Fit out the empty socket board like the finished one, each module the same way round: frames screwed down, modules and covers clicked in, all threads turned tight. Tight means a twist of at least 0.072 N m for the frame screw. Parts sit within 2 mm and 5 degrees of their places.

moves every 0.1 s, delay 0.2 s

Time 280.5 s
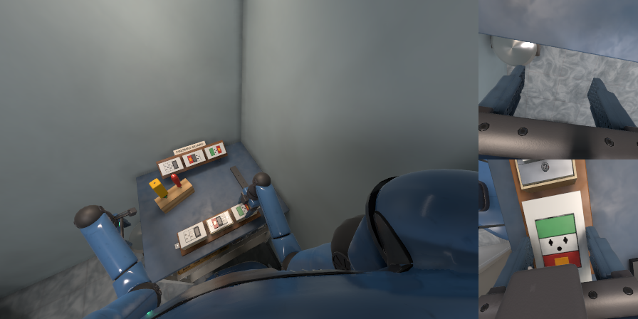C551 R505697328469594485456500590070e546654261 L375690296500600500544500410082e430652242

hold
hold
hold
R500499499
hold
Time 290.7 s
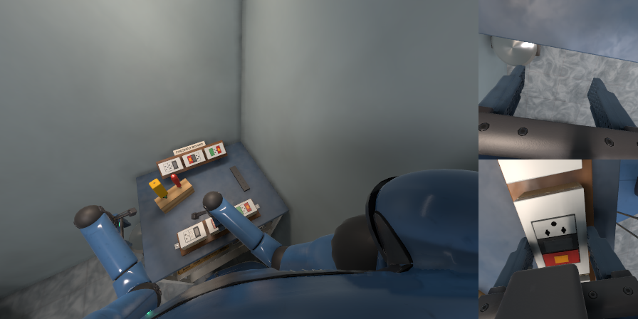C551 R474699314500600500544500410070e536653266 L375690296500600500544500410082e429652242

R500506500 L499501502
R500502500
R500498500
R500497500
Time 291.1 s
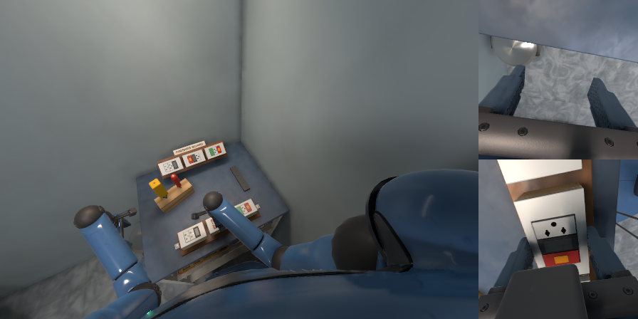C551 R475698313501600500544500410070e537653265 L375690296500600500544500410082e430652241

hold
hold
R500499499
hold
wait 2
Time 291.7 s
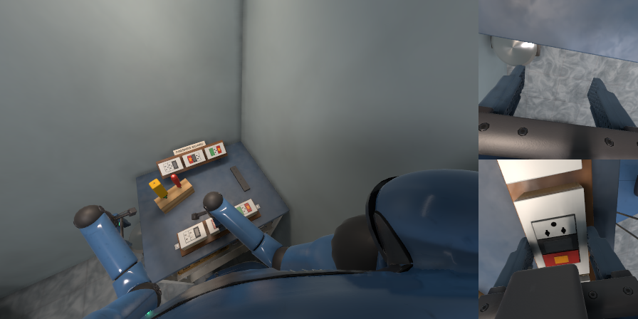C551 R475698313500600500544500410070e537653265 L376690296500600500544500410082e430652241

hold
hold
hold
hold
R500500500500500500512
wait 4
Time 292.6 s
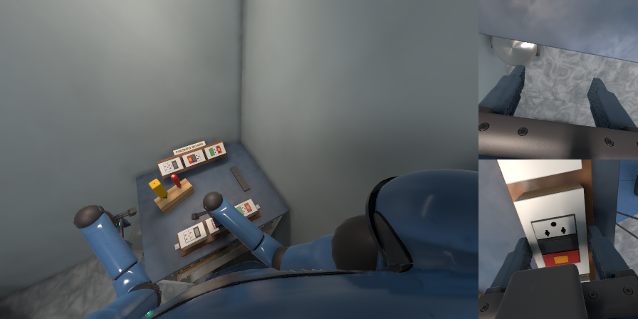C551 R475698313500600500544500410082e537653265 L375690296500600500544500410082e430652241

R503494499
R509486497
R521484493
R534489488
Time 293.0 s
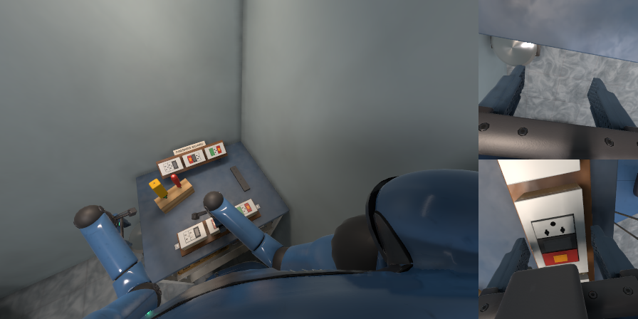C551 R477696312500600500544500410082e538653264 L376690296500600500544500410082e430652241

R544493485
R549495484
R551497484500500500500
R551497484
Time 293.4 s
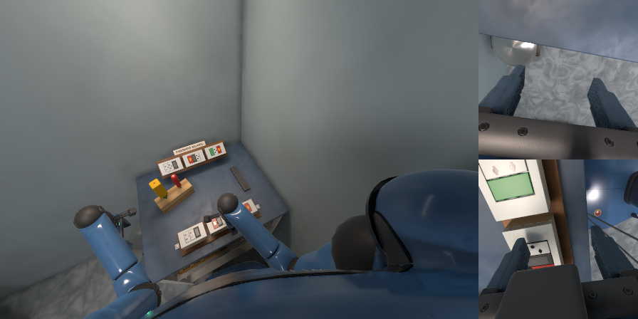C551 R494692306500600500544500410082e551654254 L375690296500600500544500410082e430652241

R549497484
R547497485
R540498487
R530498490
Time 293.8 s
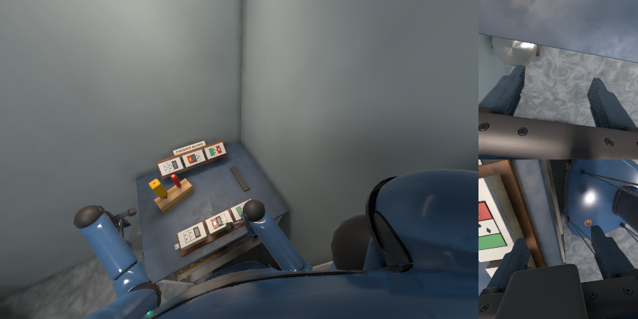C551 R516690299500600500544500410082e562650236 L375690296500600500544500410082e430652241

R518499495
R507500499
hold
hold
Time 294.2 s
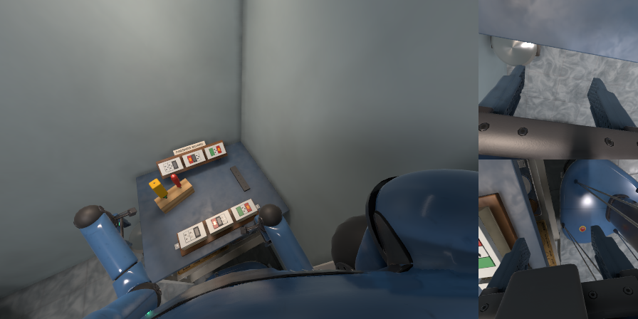C551 R525690297500600500544500410082e563647228 L375690296500600500544500410082e430652241

hold
hold
hold
hold
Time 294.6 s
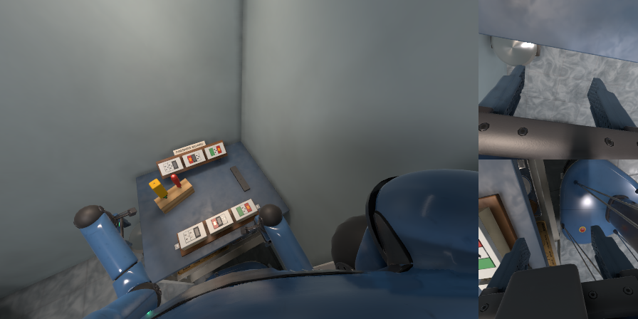C551 R525690297500600500544500410082e563648228 L375690296500600500544500410082e430652241

hold
hold
hold
hold
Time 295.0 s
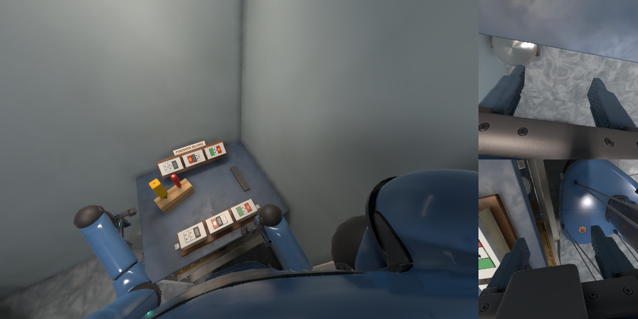C551 R525690297500600500544500410082e563648228 L375690296500600500544500410082e430652241

hold
hold
hold
hold
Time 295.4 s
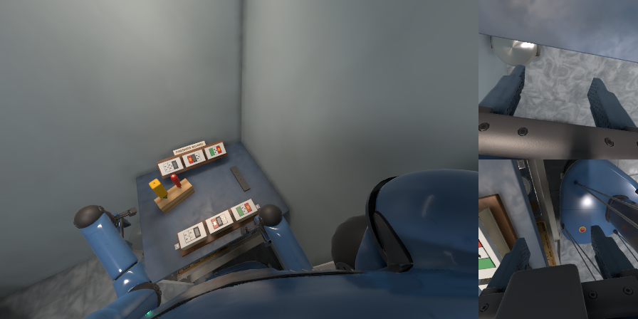C551 R525690297500600500544500410082e563648228 L375690296500600500544500410082e430652241

done
